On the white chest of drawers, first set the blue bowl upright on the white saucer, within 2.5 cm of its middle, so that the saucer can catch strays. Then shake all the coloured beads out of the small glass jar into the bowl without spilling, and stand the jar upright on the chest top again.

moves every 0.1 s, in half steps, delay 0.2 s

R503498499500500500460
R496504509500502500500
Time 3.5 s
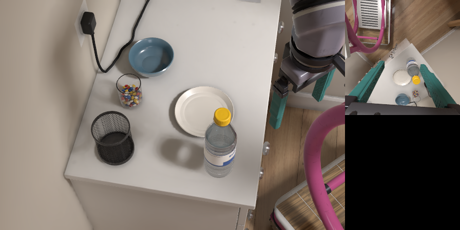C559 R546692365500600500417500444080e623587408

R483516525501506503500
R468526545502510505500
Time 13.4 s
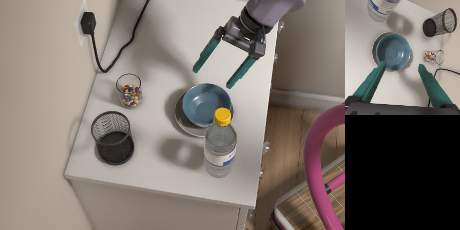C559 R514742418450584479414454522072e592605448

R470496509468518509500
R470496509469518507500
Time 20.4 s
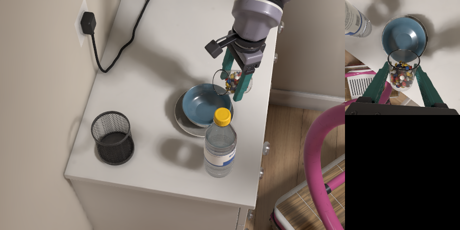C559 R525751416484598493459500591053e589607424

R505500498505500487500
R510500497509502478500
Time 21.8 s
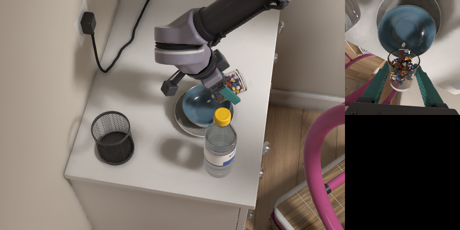C559 R525751416544588520460499592053e572633403

R508490501509500484500
R512488503509500484500
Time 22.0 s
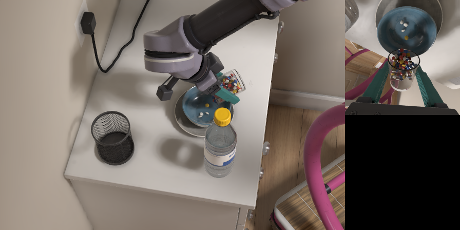C559 R525750415551583522460500592053e570638402

R501492498506500485500
R490498494505500487500
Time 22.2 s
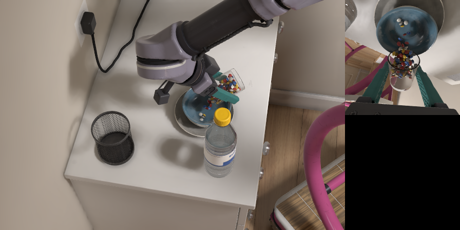C559 R525750416556579525460499592053e568642401

R496494498505500487500
R507490503505500487500
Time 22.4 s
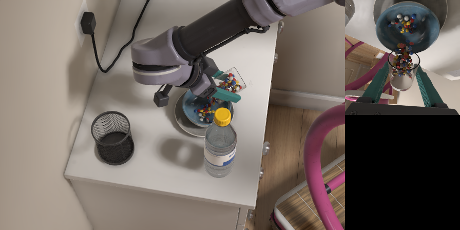C559 R525749416560575527460499592053e567645401

R500494500505500487500
R490500494507500488500
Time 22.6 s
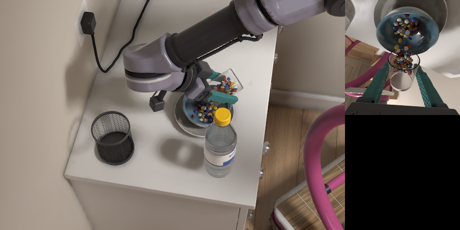C559 R524749415564572529460499592053e565650401

R493498495506500490500
R503492499503500493500
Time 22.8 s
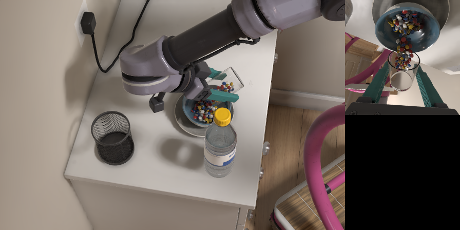C559 R524748415567568530460500592053e564653400

R506492500502500496500
R504496500501500498500
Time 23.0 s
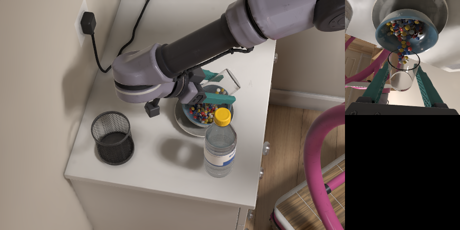C559 R523748415570564532460499592053e562658400

hold
hold
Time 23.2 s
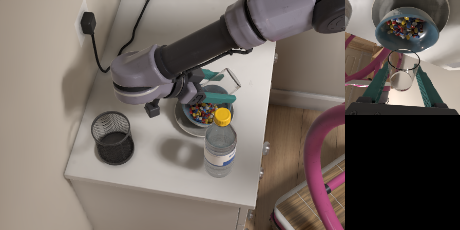C559 R523748415571563532460499592053e562659400

hold
hold
